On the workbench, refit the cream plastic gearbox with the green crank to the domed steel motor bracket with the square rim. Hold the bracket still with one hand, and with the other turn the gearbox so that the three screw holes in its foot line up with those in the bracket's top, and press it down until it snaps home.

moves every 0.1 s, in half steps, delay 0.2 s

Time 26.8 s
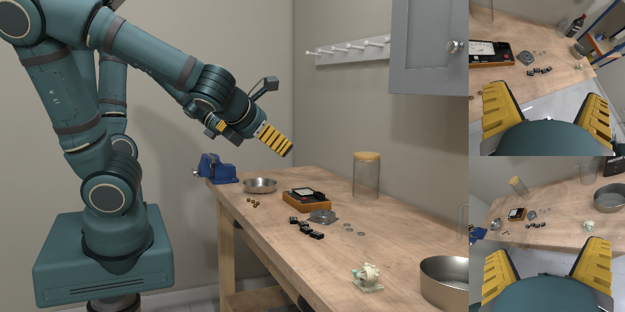C511 R517536462557558558553529420087e413473427 L500552586575553460477464409087e404472579

hold
R510502502498500498500 L504502500
R524502508496502498500 L512506500502502500500
R544504511494504496500 L522510498504502502500
R564508517492504492496 L530514497504504502500
R582512520488506490500 L540520495504506504500
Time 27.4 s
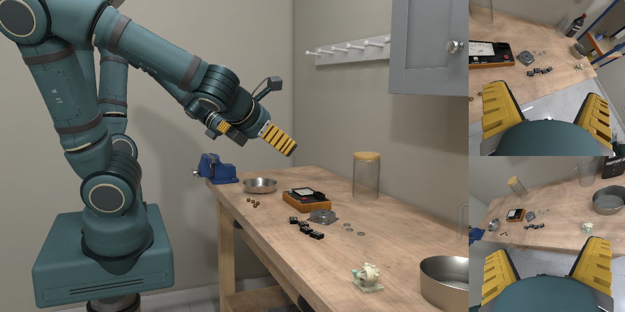C511 R521536463558558557553527419087e415473427 L502553586575553460476465409087e405472580

R596516522486508488497 L554526495506506504500
R604520522484508486500 L562530495508508504500
R604524516482508488496 L564534495510508506500
R598526512482510488500 L562532493510508506500
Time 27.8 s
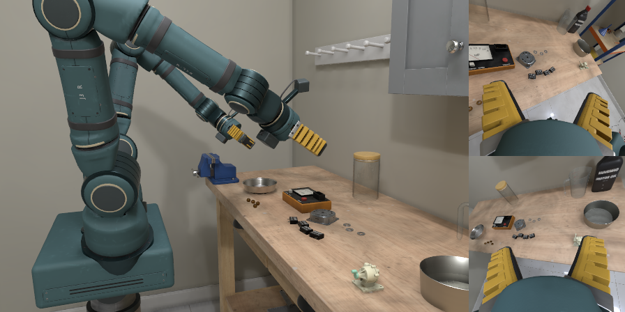C511 R536538467564559550551517416081e432471427 L510557585572556460474468409087e413474585

R586528508484512490500 L556530495508508504500
R574528503484510492494 L548526495508508504500
R556524499488508496500 L536520497506506504500
R536520495492508498500e538514495 L524514498504504502500
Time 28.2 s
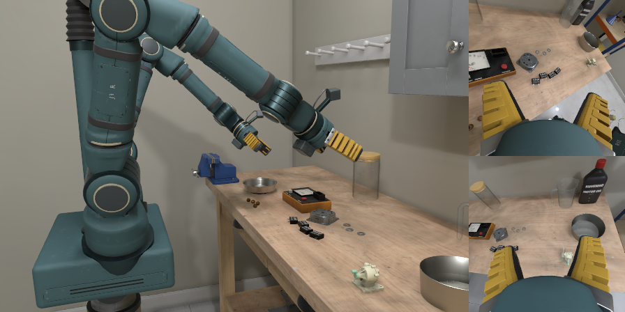C511 R559545470571560537545501411074e452472431 L524564583567562459469473409087e426479590

R524518494494506500500e530518479 L516510498504502500500
R522516492494508500500e530518475 L516508498504502502500
R524514496494506498500 L520510498504504502500
R526516496494506498500 L520512500
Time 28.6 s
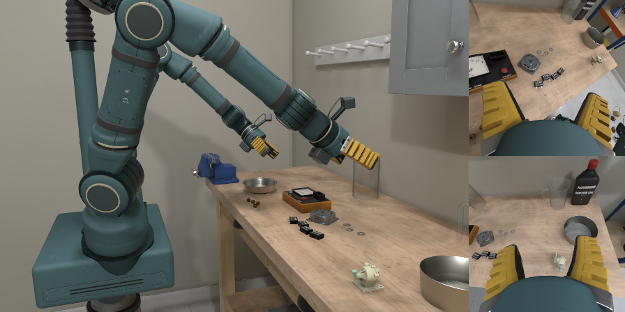C511 R567550469573561529541495409072e463476430 L530567583565564459466476409087e433482591

R526522494494506502494 L522514498504502502500
R532546483492514510500 L536522495506506504500
R535572469488520518489 L554534493510510506500
R527582463490520526500 L564544493512512508500
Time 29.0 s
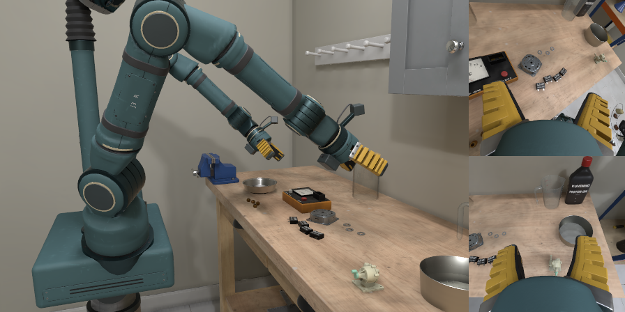C511 R572555468574563522536491407072e469479428 L534570582562567459464478409087e438484592

R511576464495518530497 L564544493514514508500
R495568466501516534500 L558542493514514508500
R491562472505512536500 L556544491514512508500
R490560476509508538500 L556550491516514508500
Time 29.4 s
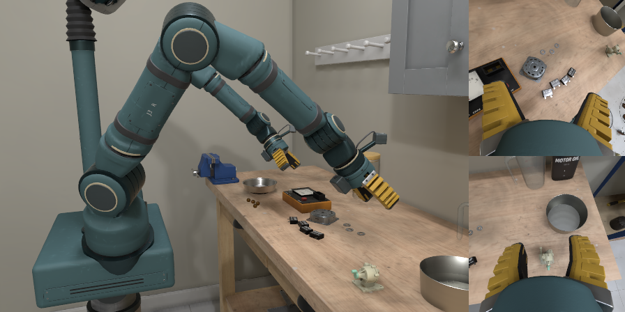C511 R577571460562578508524491403061e481485429 L548579581554574460457484411087e453491590

R490554482511504536500 L554552491518516508500
R488548486515502534500 L546550493518516508500
R490546488519500534500 L540550491518516510500
R494546490521498532500 L532548493516516510500
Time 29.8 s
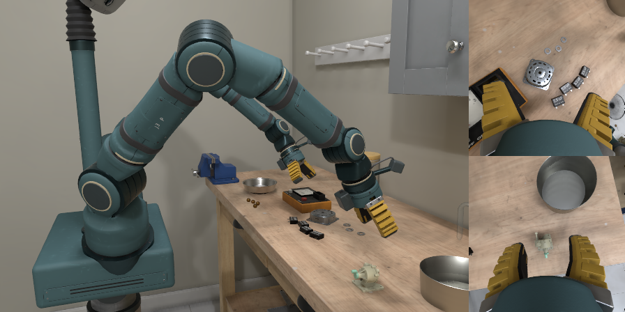C511 R574584456539591511519504402061e488494423 L559590579545582464447492415087e468500584

R494544494521498530500 L526546492516516508500
R494536500521496528500 L518538496514512506500
R496528502520496522500e519562466 L510528496510508506500
R498520502516496514500e513554468 L504518498508506504500
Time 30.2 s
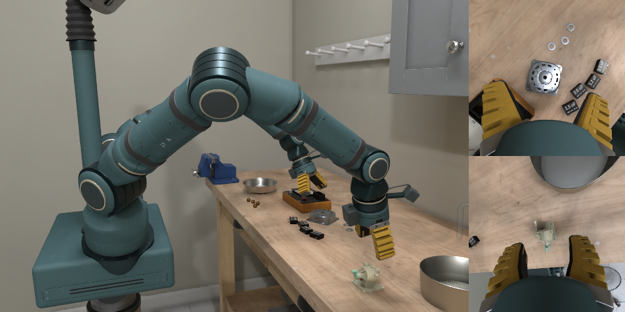C511 R573593454517595526517523404061e494506414 L566600577536588469438498422087e479510577

R500516500510498510500e508540478 L502512498504504502500
R500506502 L502504500502502500500
R498502502502500502500
hold
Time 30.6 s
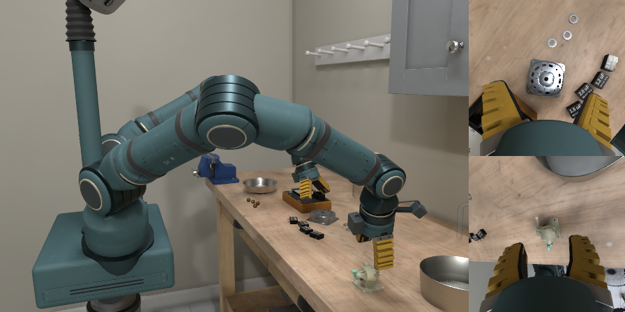C511 R572597454507593535517534407061e497517408 L567604577532590472435500424087e482513574

hold
R502508504 L502508498
R502516508 L506518496
R502528514500498500500 L512530490500502500500
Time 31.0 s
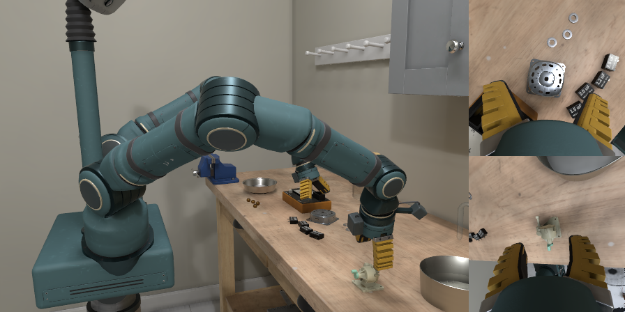C511 R572597454507593536517535408061e497518408 L567604577532591472435500424087e482513574

R500536518 L514540486
R500542520498496500500 L516544488500502500500
R502540518 L514542490
R502540516 L512532490
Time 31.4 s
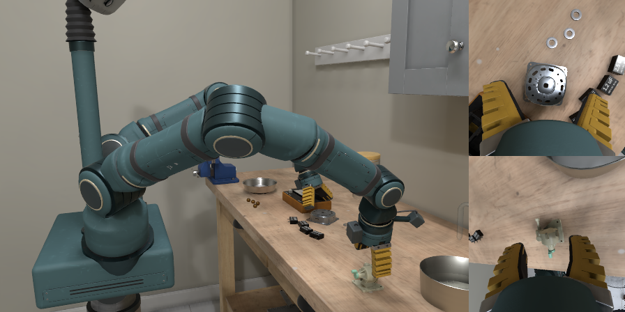C511 R573604458506593536518535408061e500521409 L569611575532591472434500425087e485518574

R502540516 L508522490500500500478
R502532514 L504510494
R502522508500500498461
R500510504 L500500500500498500500
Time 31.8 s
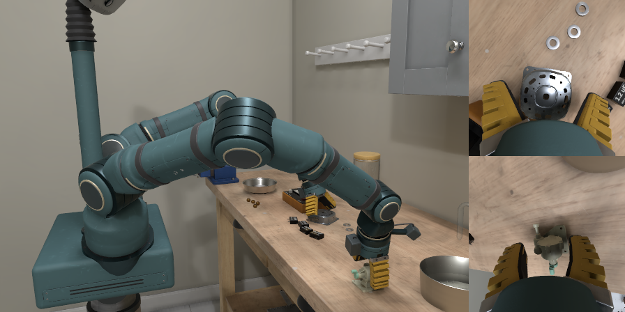C511 R573613461506593536519534408061e503526411 L572617573531591472434500425087e488524573

L502500498500492500500
R500492500 L506500496500486500500
R500484500 L510500492500480500500
R500476500 L516500490500472500500
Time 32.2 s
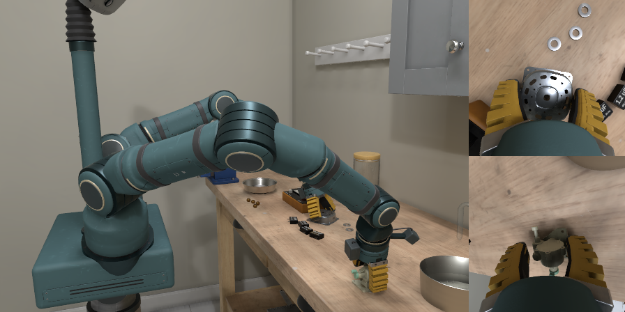C511 R573614462507593535519534408046e504527411 L572617572533591473437500423070e488524572

R500468500 L520500486500468500491
R502470500 L520500486500470500500
R500480500 L514502490500476500500
R500492500 L508502494500482500500
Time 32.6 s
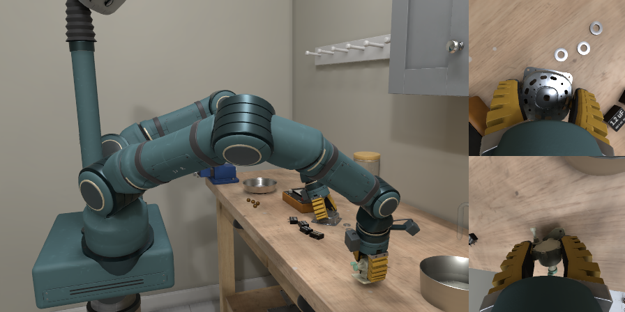C511 R573609462507593536519534408040e503524411 L575617570537591480453499412070e490524567

L504502498502490500514
L502502498500496500500
L500502500500498500500
hold
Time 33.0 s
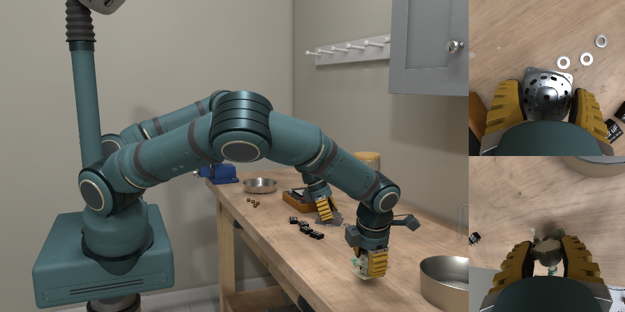C511 R573607462507593536519534408039e503523411 L577617569539591484463500407070e491523562

hold
hold
R500498500
L500490500
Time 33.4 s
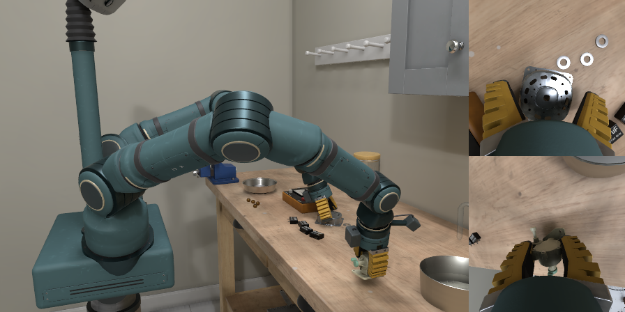C511 R573607462507593536519534408039e503523411 L577617569539591484464500407084e491523562

L498480502500500498472
L494462502498500496500
L488450504496500492500
L480454508494500482500
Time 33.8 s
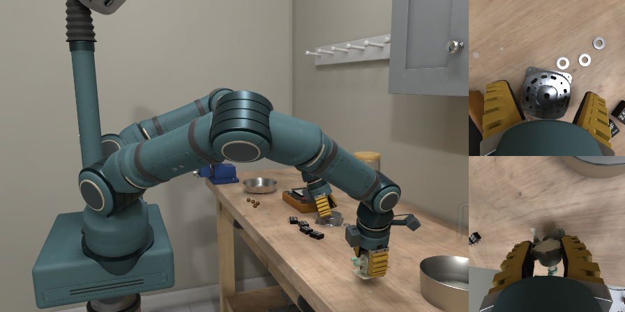C511 R573607462507593536519534408039e502523411 L577614569540590484464500407084e490522562

L470470513490500474500
L460490515487500470500
L456502517487502470500
L460508515490502474500
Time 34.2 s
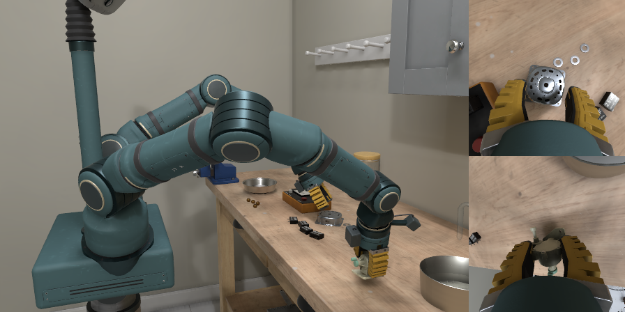C511 R573607462507593536519534408039e503523411 L572606571553582479464500407058e483512571

L470510513492500478500
L482510506494500482500
L492506504496500488500
hold
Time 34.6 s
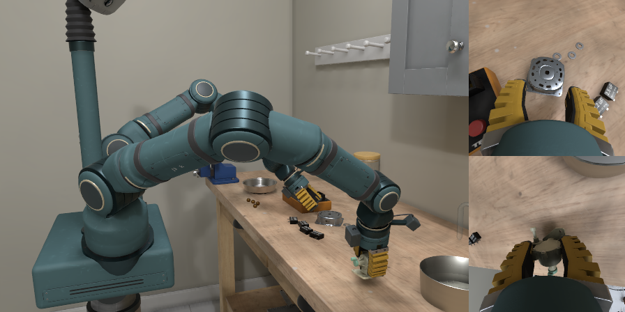C511 R573607462507593536519534408039e502523411 L564608574566570474464500407058e470517599

L500502498498500498500
hold
L500502502
R500500502
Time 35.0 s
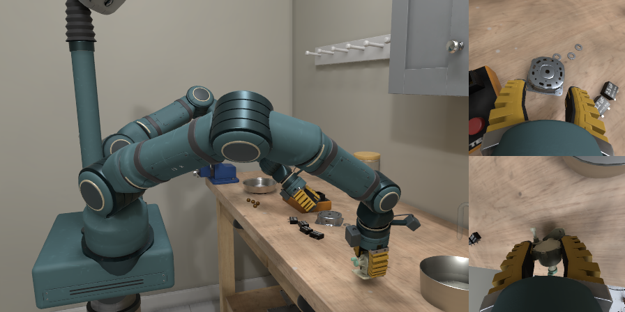C511 R573607462507593536519534408039e502523411 L563609574569567473464500407058e466523606

R500496510502502502500 L508504496500502500500
R500492524502504502500 L516512494500504500500
R501486548502506500500 L520526492500506500500
R501484570504510500500 L520536494500506500500
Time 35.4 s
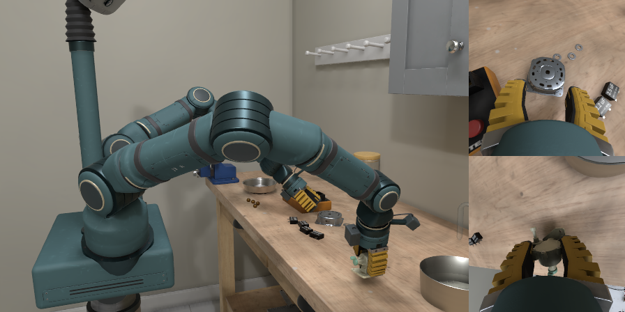C511 R573607463506593536518534408039e503523411 L564609574569567473464500407058e467524606

R504482588506512500500 L514534496
R504482598506512500500 L506528496
R502484604506512500500 L500522498
R502488604506512500500 L498520500
